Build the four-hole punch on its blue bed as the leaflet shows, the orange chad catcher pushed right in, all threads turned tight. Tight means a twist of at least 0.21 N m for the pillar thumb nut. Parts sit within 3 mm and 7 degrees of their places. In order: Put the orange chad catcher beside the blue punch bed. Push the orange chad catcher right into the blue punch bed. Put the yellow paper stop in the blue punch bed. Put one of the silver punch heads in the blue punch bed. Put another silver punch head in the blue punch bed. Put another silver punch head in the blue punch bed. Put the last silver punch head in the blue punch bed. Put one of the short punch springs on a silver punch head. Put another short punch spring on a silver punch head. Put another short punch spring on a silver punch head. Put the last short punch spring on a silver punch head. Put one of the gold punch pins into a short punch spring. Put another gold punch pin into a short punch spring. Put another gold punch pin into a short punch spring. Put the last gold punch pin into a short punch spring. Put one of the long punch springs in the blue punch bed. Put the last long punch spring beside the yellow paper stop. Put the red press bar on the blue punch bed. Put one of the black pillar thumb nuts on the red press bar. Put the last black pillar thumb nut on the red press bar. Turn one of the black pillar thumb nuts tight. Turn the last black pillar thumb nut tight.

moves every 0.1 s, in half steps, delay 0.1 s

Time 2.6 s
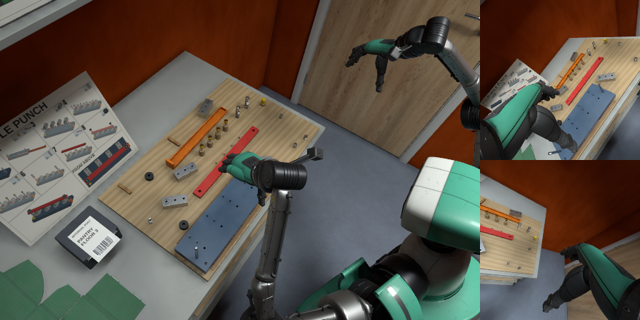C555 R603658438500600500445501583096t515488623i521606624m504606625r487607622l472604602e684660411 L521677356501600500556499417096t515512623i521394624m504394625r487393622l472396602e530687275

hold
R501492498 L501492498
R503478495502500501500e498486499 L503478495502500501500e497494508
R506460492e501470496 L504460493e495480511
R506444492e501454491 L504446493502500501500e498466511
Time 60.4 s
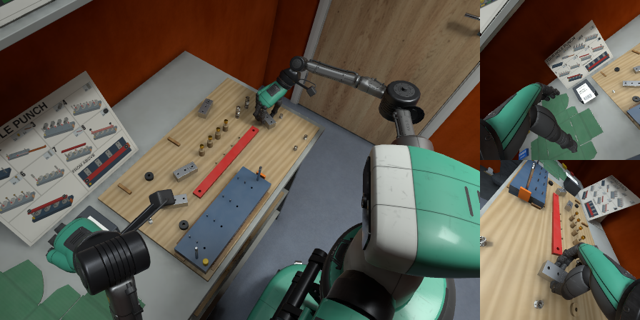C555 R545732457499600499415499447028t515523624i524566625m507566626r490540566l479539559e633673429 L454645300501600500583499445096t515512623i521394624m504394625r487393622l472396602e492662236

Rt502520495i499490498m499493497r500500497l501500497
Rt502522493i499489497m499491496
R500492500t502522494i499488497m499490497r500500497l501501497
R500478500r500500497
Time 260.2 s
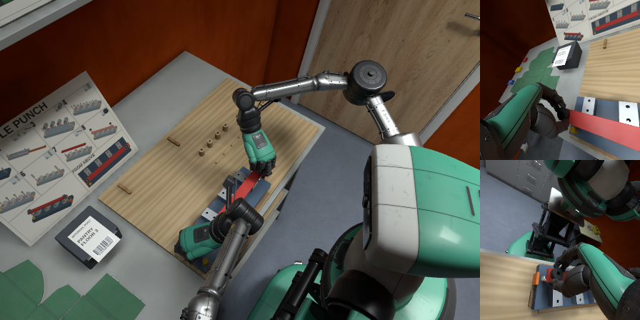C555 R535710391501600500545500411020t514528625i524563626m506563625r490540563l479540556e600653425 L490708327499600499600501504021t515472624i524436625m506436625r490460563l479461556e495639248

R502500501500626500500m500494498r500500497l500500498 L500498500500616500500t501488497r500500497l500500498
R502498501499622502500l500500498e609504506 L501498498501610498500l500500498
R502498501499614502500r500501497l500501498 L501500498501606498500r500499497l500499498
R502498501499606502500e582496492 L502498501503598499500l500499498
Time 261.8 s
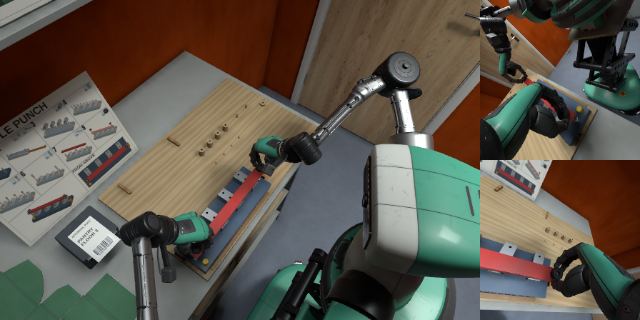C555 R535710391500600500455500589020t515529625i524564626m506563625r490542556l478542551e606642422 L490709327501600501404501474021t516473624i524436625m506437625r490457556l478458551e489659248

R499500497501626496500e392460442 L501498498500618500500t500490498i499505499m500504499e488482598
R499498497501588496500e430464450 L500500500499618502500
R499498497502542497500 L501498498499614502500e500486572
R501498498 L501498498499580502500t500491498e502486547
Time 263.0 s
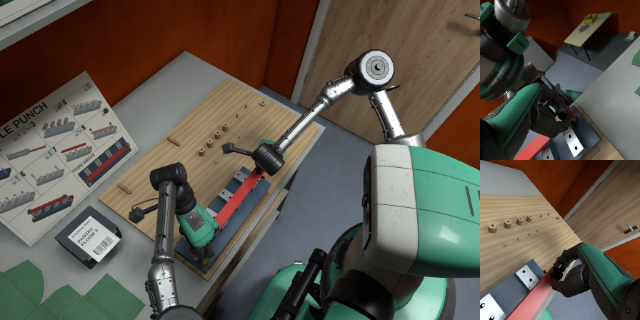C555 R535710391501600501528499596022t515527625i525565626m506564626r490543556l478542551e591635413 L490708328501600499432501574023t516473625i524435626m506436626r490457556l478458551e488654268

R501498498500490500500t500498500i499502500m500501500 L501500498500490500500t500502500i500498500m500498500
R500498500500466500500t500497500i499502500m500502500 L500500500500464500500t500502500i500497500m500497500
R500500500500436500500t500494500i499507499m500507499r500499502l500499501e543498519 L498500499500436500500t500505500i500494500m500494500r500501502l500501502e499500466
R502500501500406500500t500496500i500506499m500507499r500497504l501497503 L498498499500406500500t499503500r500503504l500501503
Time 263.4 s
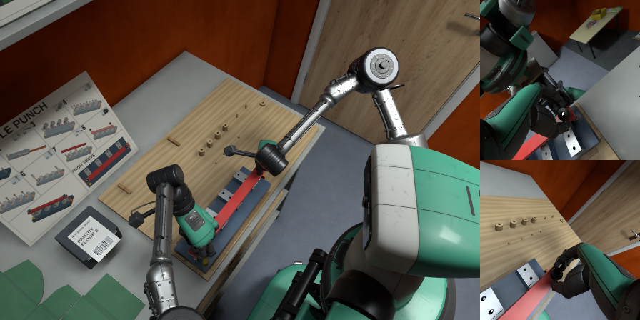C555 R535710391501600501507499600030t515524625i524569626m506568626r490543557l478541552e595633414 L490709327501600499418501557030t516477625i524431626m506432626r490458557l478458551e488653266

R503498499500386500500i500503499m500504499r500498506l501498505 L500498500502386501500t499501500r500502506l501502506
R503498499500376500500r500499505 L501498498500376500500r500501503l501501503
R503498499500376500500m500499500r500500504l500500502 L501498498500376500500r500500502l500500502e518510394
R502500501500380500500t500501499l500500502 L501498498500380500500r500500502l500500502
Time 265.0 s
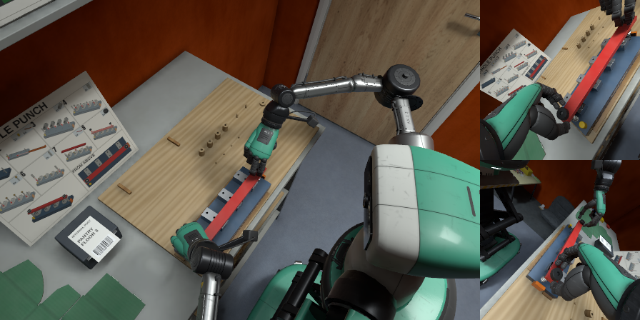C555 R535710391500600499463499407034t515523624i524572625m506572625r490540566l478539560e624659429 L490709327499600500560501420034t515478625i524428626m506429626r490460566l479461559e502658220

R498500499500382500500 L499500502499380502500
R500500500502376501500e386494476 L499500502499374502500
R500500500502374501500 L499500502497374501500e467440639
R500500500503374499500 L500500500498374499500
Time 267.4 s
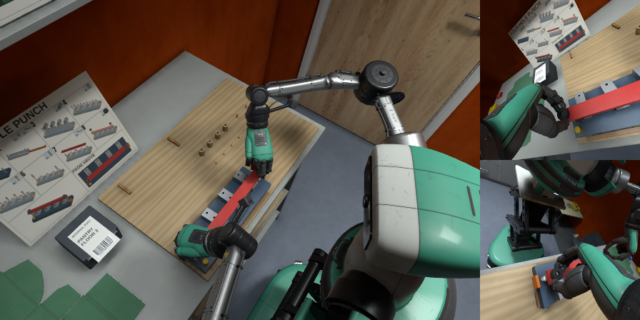C555 R534710391501600500507500400021t514528624i523564625m506563625r490540562l479540556e607655427 L490709327499600499589501454020t516472624i524436626m506437625r490460561l479461555e497646235

R502498501499608502500m500496499r500500497l500500498 L501498498503608499500t500487497i499510497m500506498r500499497l500499498
R503498499499602502500t502512498i499494499l500501498e587496496 L501498498501602498500
R503498499499598502500m500495499r500501498l500501498 L500498500501596498500
R501498498500594500500 L500498500501594498500r500499499l500499499
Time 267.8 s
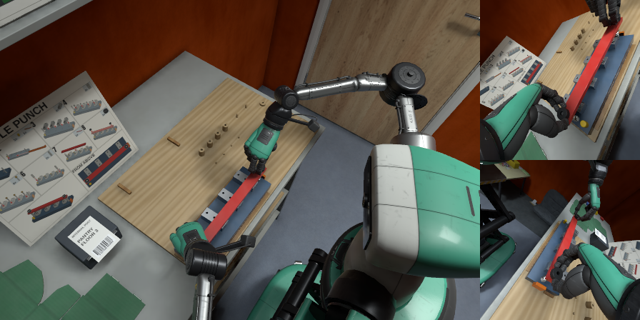C555 R535710391500600499438500422021t514528624i523564625m506563625r490540558l479540553e627656428 L489709327499600499534499406020t515472624i525436626m506436625r490459558l479460553e503658220

R501500498500592500500t503511497i499493498r499501498l500501498 L500498500501592498500
R501500498500592500500 L500498500500592500500e473512530
R502500497500594500500e511502498 L501498498500592500500r499499499l500499499
R501500498500594500500i499494498r500502499e491506503 L501498498501594498500
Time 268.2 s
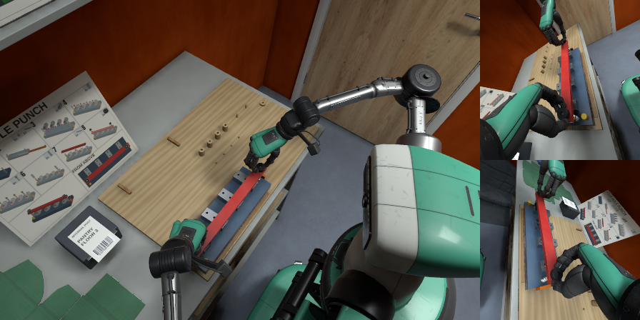C555 R535711391500600499402500483020t513528624i524564625m506563625r490541556l478542551e637656427 L490709327500600499464499407020t515472625i525437626m506436625r490458557l478458551e499661225

R501500498500600500500 L500498500501600498500
R501500498501608498500 L500500500501606498500
R501500498501616498500 L500498500502614501500
R499500497503622499500 L500498500502620501500
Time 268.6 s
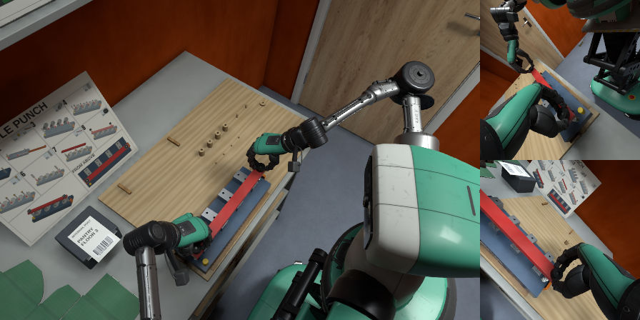C555 R535711391500600499410500544020t513529624i524564625m506564625r490543556l478542551e631654427 L490709327501600500416501446020t515472625i525437626m506437625r490458556l478458551e493659236

R499498497503626499500 L501498498500624500500e473492609
R499498497501626498500e360458461 L501498498500624500500e484482607
R499500497502626497500e373452449 L500498500499624502500
R499498497502626497500t505511497e391436432 L500498500499624502500e501476585
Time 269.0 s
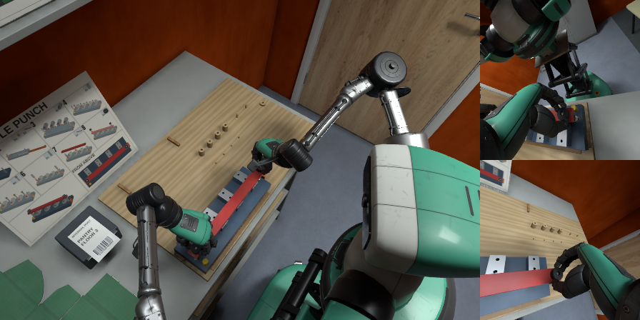C555 R535710391499600500474500597020t513528624i524564625m506564625r490543556l478542551e606645424 L490709327502600501404501527020t515472625i525437626m506437625r490458556l478458551e488658256

R499498497502596497500e426444438 L501500498499594502500e505470561
R499498497501550498500 L500498500499548502500
hold
hold
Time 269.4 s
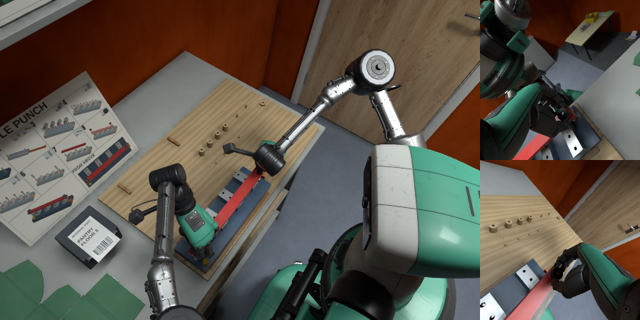C555 R535710391500600501528499596020t515529624i524565625m506564625r490543556l478542551e592635414 L490709327501600499431501572020t516472625i525437626m506437625r490458556l478458551e488654268

Lm500505498r500499500
R498498499499504497500t501505499i500497499m500497499 L500498500500504500500t500494499i499504499m500502499
R498498496501508498500t500499500i499500500m500501500 L500498500502508501500t500501500i500499500m500499500r500501500
R498498496501504498500t500499500i500501500 L500498500502504501500r500501500
R499498497500494500500t501498500i500501500m500501500 L501498498500494500500t500502500i500499500m500499500
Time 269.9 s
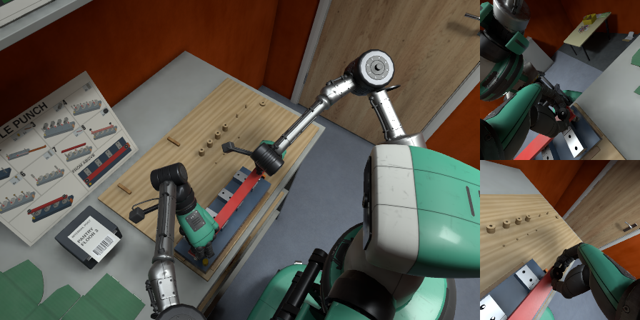C555 R535710391500600501531499595023t514528624i524566626m506565626r490543556l478542551e590635413 L490709327501600500433500575023t516473625i525435626m506436626r490458556l478458551e488654268

R498498499498472499500t500498500i500502500m500501500 L501500498500472500500t500502500i500499500m500498500
R500498500500446500500t500496500i500503500m500503500 L500500500500448500500t500503500i500497500m500497500e500500476
R500500500501414498500i500504499m500506499r500499502l500500502e560498526 L498500499500418500500t500505500i499493500m500494500r500501502l500501501
R503500499500390500500t500497500i500503500m500506499r500498506l500499503 L498498499500396500500t499503500i499495500r500501506l501502505
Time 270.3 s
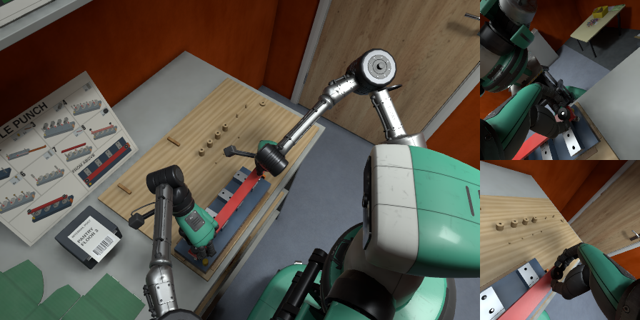C555 R535710391501600501513499599027t515526624i524568626m506568626r490543556l478542551e594635415 L491709327501600500421500561027t516475625i525433626m506434626r490458556l478458551e488654266

R503500499500378500500m500503500r500499504l501497504e612526544 L501500498500386500500i499497499r500501505l500502503e506508412
R503498499500376500500l501498505 L501498498500384500500l501502505
R502498501500378500500m500499500r500498504l500500503 L501498498500384500500r500500502l501501504e522504399
R502498501500380500500l500500503 L501498498503388499500r500500502l501500504
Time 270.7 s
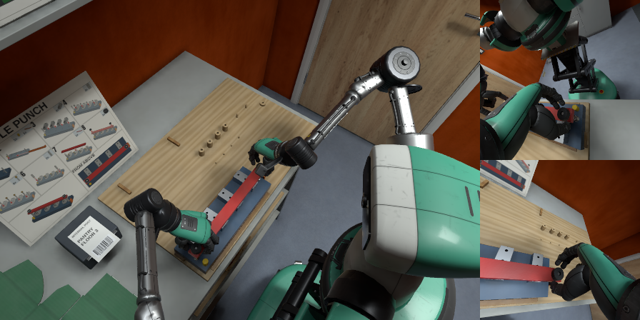C555 R535711390501600501438500578034t515523624i524572626m506573625r490541560l479539556e614640423 L490709327500600500400500491035t515478625i524428625m506429626r490460561l478460555e489655251

R502498501499388502500 L500498500503396499500r500500502l500500502
R501502503499398502500r500500502 L501502498503404499500i500501500r500500502
R498500503499404502500l501500501 L500500500502408501500r500500502l500500501
R498500503499406502500e517522499 L500498500502412501500r500500502e537502438
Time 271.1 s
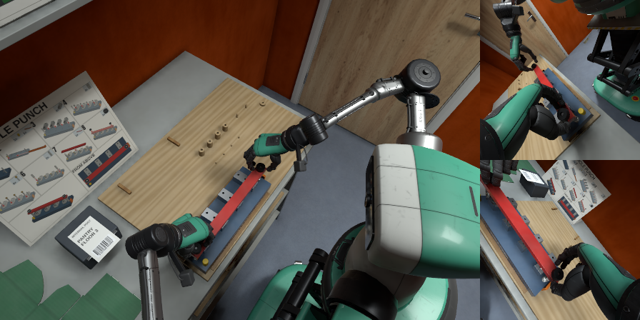C555 R535710390500600501400500503034t515523624i524571626m506572625r490539565l478539559e636654426 L490709327500600500438500422035t515478625i524429625m506429626r490460564l478461559e497658229

R499500502497406501500r500501501e496530507 L501498498501414498500
R499500502498404499500e474542514 L501498498501412498500
R499500502498400499500e452544514 L500498500500406500500e518512476
R499500502500396500500 L502500501500404500500
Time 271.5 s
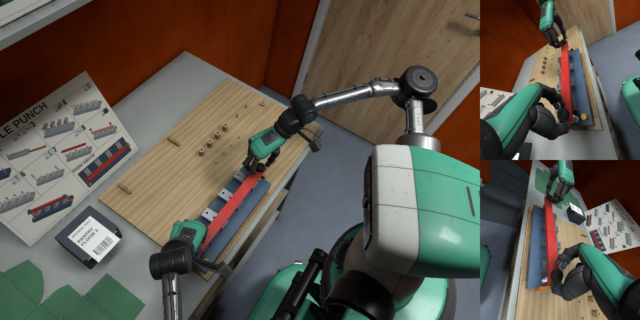C555 R535710390500600500414500448034t515523624i524571626m506572625r490540566l479539559e634658428 L490709327499600500487500401035t515478625i524429625m506429626r490460566l478461560e502659221

R500498500499394502500 L500498500500402500500
R501502498500394500500 L501502498500402500500
R498500499500388500500e398496494 L500498500500396500500
R497500501500380500500 L499500502500388500500
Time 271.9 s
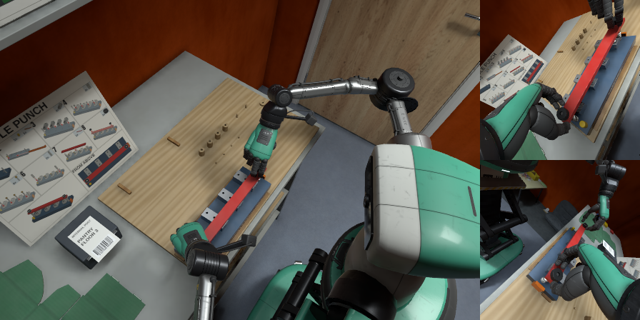C555 R535710390500600499470499405034t515523624i524571626m506572625r490540566l479539559e620662429 L490709327499600500552500414035t515478625i524429625m506429626r490460566l478461560e502658220

R498500499500376500500 L499500502499384502500
R500500500501374498500e391486468 L499500502499382502500
R500500500503374499500 L500498500499382502500e470440631
R500498500503378499500e419466460 L500498500497382501500
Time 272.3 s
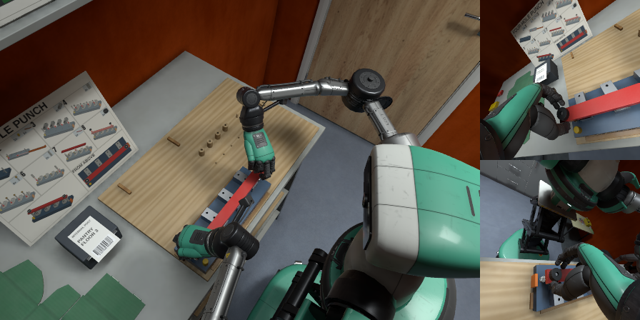C555 R534710390501600498551498414034t515523624i524571626m506572625r490540566l479539559e599662426 L490709327499600501597501476035t515478625i524429625m506429626r490460566l478461560e495648238

R500498500503414499500 L500498500497382501500e491460621
R500498500503460499500 L503500499497384498500e506458610
L503500499498418499500
L502498501497462501500
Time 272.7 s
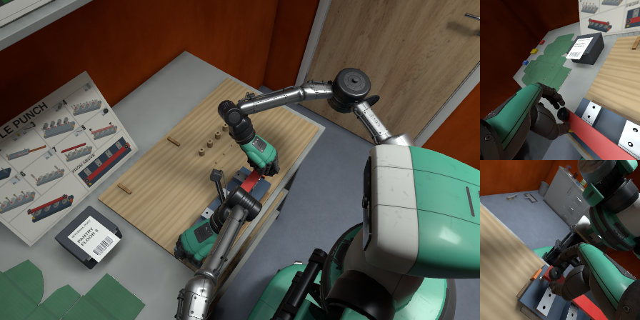C555 R534710390502600499591498459034t515523624i524571626m506572625r490540566l479539559e587657420 L490709327499600500585501553035t515478625i524429625m506429626r490460566l478461560e493640261

hold
R500498500
hold
R502500501500498500500t500503501i500495500m500496500e501490498 L502498501501498498500t500494499i500504500m500505499e503494502
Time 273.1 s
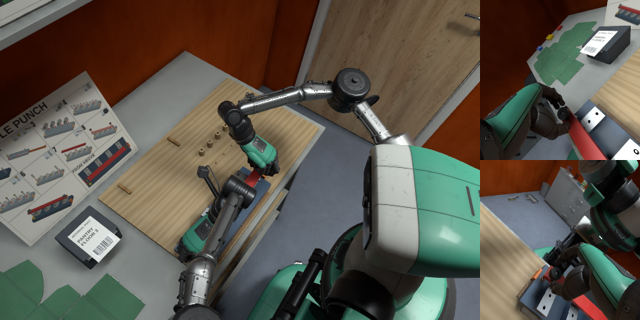C555 R534710390502600499591498459034t515523624i524571626m506572625r490540566l479539559e587657420 L490709327498600499575502567035t515478625i524429625m506429626r490460566l478461560e494638265

R502500501500494500500i500494500e498488496 L500498500501494498500t500493499
R502500501501492503500t500504500i500494500m500495500e502482497 L498498499501492498500t500494500i500505500m500505500
R502500501501492503500t500505500i500494500m500495500 L499500497499494497500t500496500i500505500m500504500
R500500500500498500500t500505500i500496500m500495500e498488496 Lt500502500i500505500m500504500
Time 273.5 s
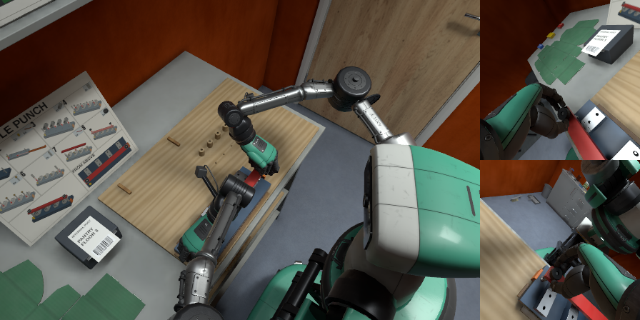C555 R535710391501600499592499462026t515526625i524566626m506568625r490540566l479539559e587655420 L490709327499600500572501569025t515473624i524433625m506434625r490460566l478461560e494637266

R500500500500506500500t501500500i500499499m500495500 L500500500500504500500i499500500m500505500
R500500500500520500500t500500499m500498500 L500500500500520500500t500497500i500501500m499500500
R500500500500542500500t501507498i499494499m500499499 L502500501500542500500t500491499i499504499m500502499r500500499l500500499
R500500500500566500500t501512497i499492498m500497498r500500497l500500498e534504518 L502500501502566501500t501489497i500506498m500503498r500500497l501500497
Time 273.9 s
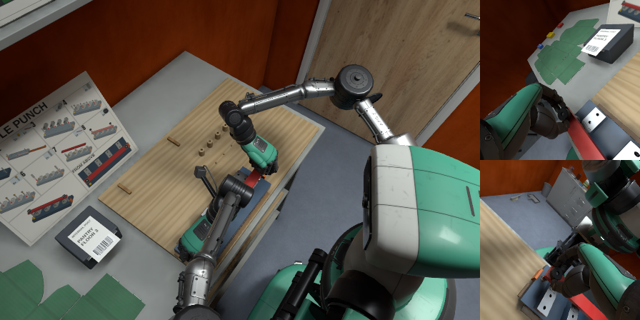C555 R535710391501600500589499455023t515526624i524565625m506564626r490540566l479539559e589654420 L490709327500600499578500563023t515474625i524435626m506437625r490460566l478461560e494638263

R500498500500592500500m500496498 L500500500502592501500i499506498m500504498
R500498500499608502500i499493498r500500497l501500497 L500500500502608501500r500500497l501499497e510516396
R500498500497614501500r500500497 L501498498502614501500t500490498i499506499m500505499r500500497
R502498501497614501500t503511498r500500497l501500498 L503498499500616500500t500488497l500500498
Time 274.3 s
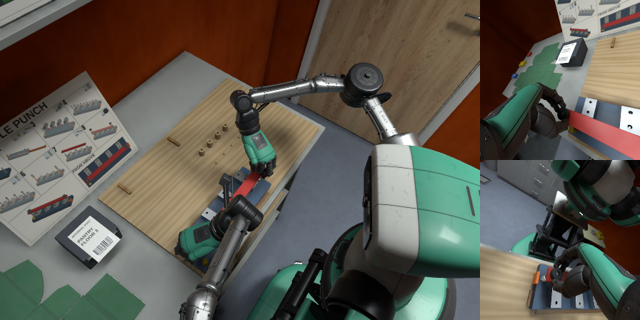C555 R534711391500600500544500410021t514528624i525564625m506564625r490540563l479539557e603656426 L490709327499600500600501504021t515472624i524436625m506437624r490460562l479460556e495641244

R502498501498616499500r500500497l500500498e605504520 L503500499500616500500i499507498m500505498r500500497l500500498e530564376
R502498501500614500500t503512497r500500497l500500498 L500500500502614501500m500506497l500500498
R503498499500608500500t503513497i498492498m500495498l500500498 L503498499502610501500r500499497l500499498
R503500499499602502500t503514496i498491498m499494498r500501498l500501498e587500496 L503500499502604501500l500499498
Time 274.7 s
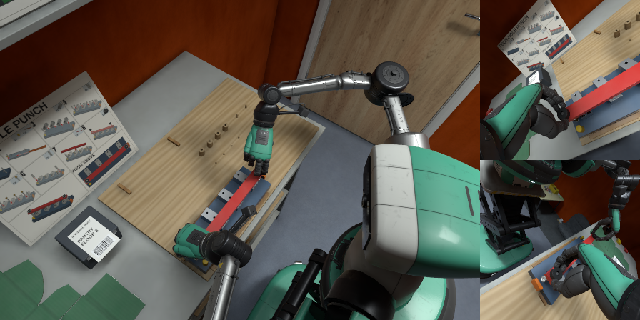C555 R534711391501600499476500403021t514528624i525564626m506564625r490540560l479539554e618657428 L489709327499600500579500439020t515471624i524436625m506437625r490460559l479460554e500651227

R503500499499598502500l500501498 L502498501500600500500
R503498499502596501500r499501498 L500498500501598498500m500506498r500499498l500499498
R501500498500596500500r499501499l500501499 L500498500501596498500
R501500498500594500500 L500498500502594501500e479514520
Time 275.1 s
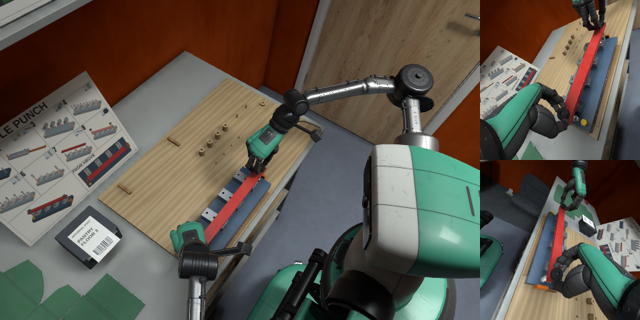C555 R535711391500600500415500448020t514528624i524564626m506563625r490541557l479540552e636657427 L490709327500600500512500401020t515471624i524436625m506437625r490459557l478459551e503659220

R501500498500594500500r500502499l500501499 L502500501502594501500r499498499
R503500499503596499500e483500503 L501500498500598500500
R501500498503600499500 L501498498500600500500
R501500498500606500500 L503498499500606500500
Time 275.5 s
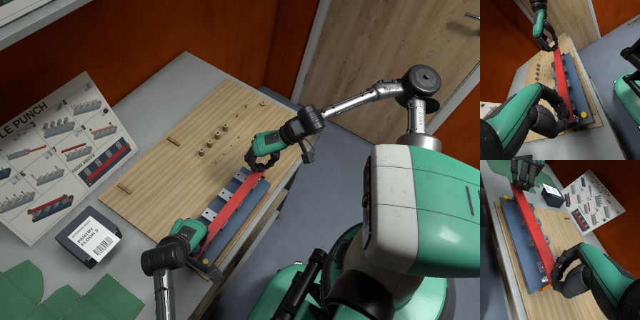C555 R535711391500600499400500503020t513528624i524563626m505563625r490543556l478542551e636656427 L490709327500600500456500410020t515472624i524436625m506437625r490457555l478458551e498660226

R501498498501612498500 L501500498500612500500e458490595
R501500498503616499500t505514497 L501500498500616500500t501492499i499505499m500503499
R501500498504616498500e366442473 L500498500500616500500t501491498i499506499m500504499e470490603
R499498497502618497500 L501498498500616500500t501492499i499505499m500503499
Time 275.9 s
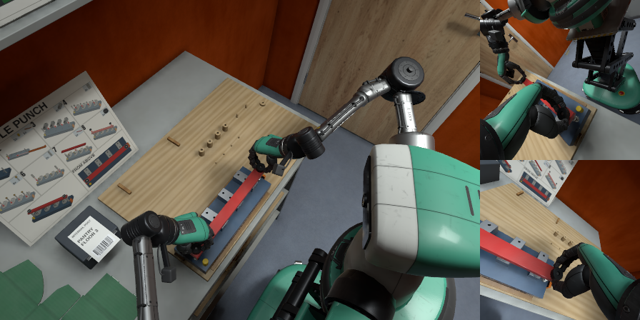C555 R535711391500600499429500571020t514528624i524564626m505563625r490543556l478542551e619650427 L490709327500600500406500466021t515472624i524436625m506437625r490457555l478458551e490658243

R499498497502618497500e380456453 L501500498500616500500t500492498e490482597
R499500497502616497500e396452443 L501500498500616500500t500490497i499506498m500504498
R499500497502612497500e416440434 L501500498499612502500t500488497i499506498
R499498497502580497500 L501500498499580502500t500487497i499507498m500505498
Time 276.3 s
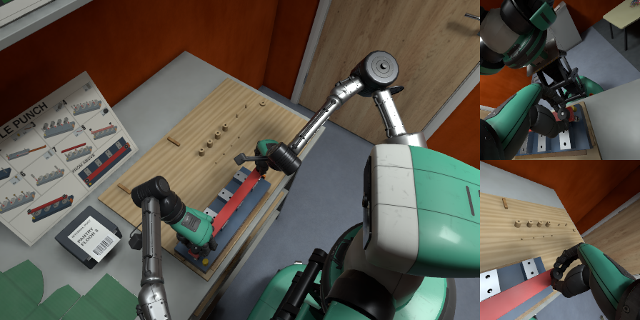C555 R535711391500600500512500599020t515529625i524564626m505563625r490543556l478542551e593637415 L490709327501600500415501552021t516472624i523436626m506437625r490457555l478458551e488655265

R499498497501538498500
L500500500500508500500
Lt500491498i499505498m500503499
R498498499501500498500 Lt500492498
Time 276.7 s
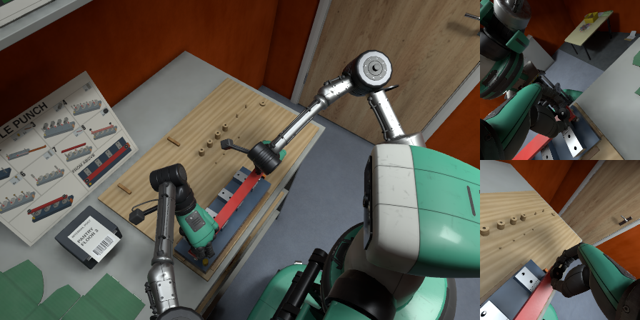C555 R535711391500600500537500593020t515529625i524564626m505563625r490543556l478542551e590636413 L490709327501600500431501573020t515472624i524436625m506437625r490457555l478458551e488655268

Rt502513497i498490497
Lt499492498
Rt501508498i499494498m500496498e497494493 Lt500495499i500503500m500502500
R498498499500504500500t501501500i500499500m500499500e496486488 L500498500500504500500t500499500i500501500m500501500e502492504
